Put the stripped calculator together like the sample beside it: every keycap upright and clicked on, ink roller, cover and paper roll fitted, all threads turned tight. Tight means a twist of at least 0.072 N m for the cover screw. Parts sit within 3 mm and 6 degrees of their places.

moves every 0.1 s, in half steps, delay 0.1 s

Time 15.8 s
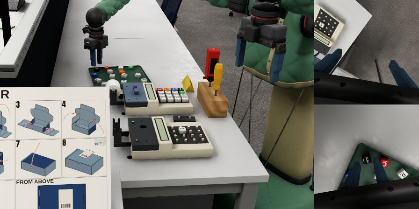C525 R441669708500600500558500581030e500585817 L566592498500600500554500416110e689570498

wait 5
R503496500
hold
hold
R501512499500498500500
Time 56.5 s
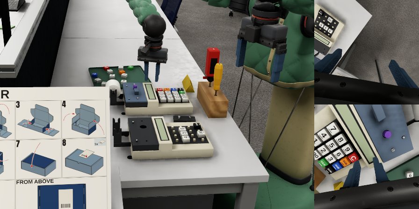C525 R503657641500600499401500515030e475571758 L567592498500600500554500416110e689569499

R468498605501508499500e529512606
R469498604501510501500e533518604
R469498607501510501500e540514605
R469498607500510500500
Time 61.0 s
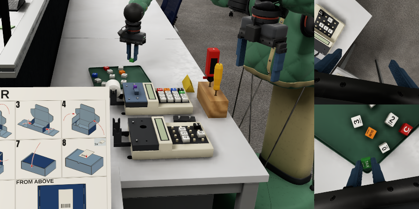C525 R482661712500600500407500536021e514587832 L567592498500600500554500416110e689569499

R542482402500490500500e422466411
R544492400500490500500e422472402
R542496402500490500500e425472394
R542496402499490499500e430476391
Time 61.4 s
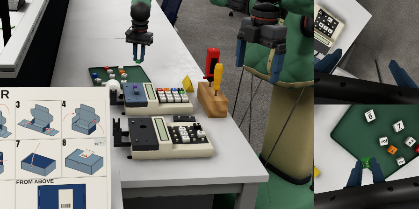C525 R490657691500600501405500530021e499580815 L566592498500600500554500416110e689569499

R542498402499492499500e436480388
R542498402499492499500e441482382
R542496402499490501500e447484379
R544496400499490501500e451486372
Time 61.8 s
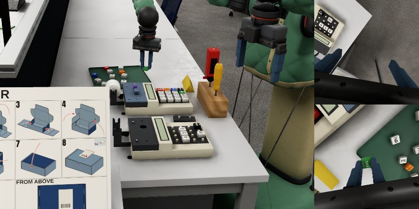C525 R499657670501600501403500523021e486575793 L566592498500600500554500416110e689569499

R542498402499490499500e458488373
R541498403499490499500
R541498400499490501500
R541498403499492501500e477498377
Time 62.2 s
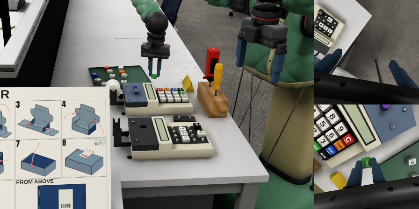C525 R507657648500600501401500516021e477572766 L567592497500600500554500416110e689569499

R542498405499492499500e484498379
R542496402499490499500e489498376
R539496405497490500500e497502380
R541496403499490501500
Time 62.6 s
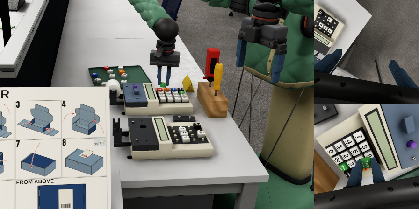C525 R516657626500600501400500509021e473570741 L567592497500600500554500416110e689569499

R541498403500492500500
R541498403499492499500
R541498403497490500500e516506385
R541496400499490501500
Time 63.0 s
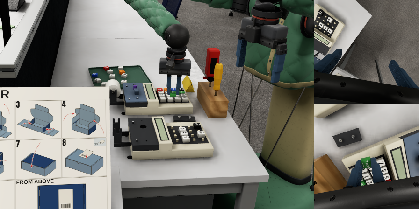C525 R525657605501600501400501503021e474571716 L567592497500600500554500416110e689569499

R542496399499490501500
R541498403497492500500
R541498403497490500500
R541500403500490500500
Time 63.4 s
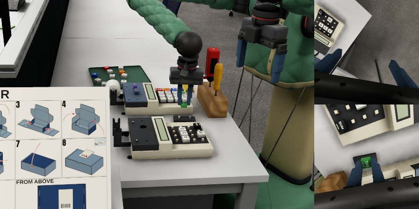C525 R533657583500600500400500496021e479571693 L567592497500600500554500416110e689569499

R542502405500490500500e542518396
R537506413497492500500e541520409
R529514436497494500500e534524427
R516518463499496501500
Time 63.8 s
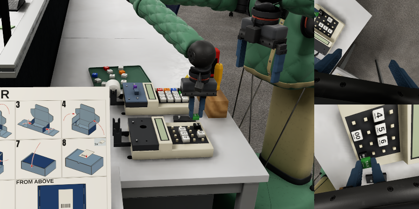C525 R541658562500600501401500488021e487574673 L567592497500600500554500416110e689569499

R505512486
hold
R501496501499500499500
hold
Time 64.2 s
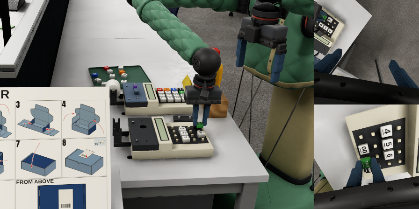C525 R543661557500600500401500487021e490576668 L567592498500600500554500416110e689569499

R501500501
R500508503
R500514503
R500516503
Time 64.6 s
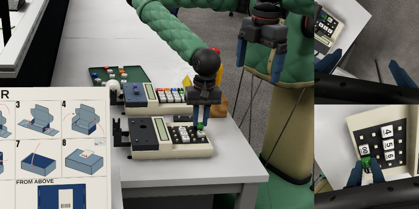C525 R544662557500600500401500487021e490577668 L567592497500600500554500416110e689569499

R501516501
R500518503
R500522503
R501522501
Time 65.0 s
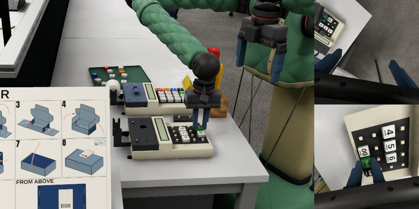C525 R544665557500600500401500487021e490578667 L567592498500600500554500416110e689569499

R501512501
hold
hold
R501504501
R501498501500500500510
